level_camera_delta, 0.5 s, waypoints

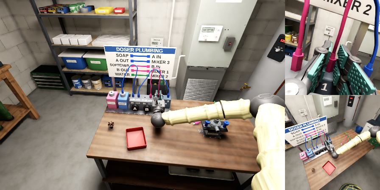R 111 605 754, 9 -1 100, 100 0 -9, 14. Camera 730, 0 63 78, 100 0 0

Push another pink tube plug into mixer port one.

R501498501500500500510
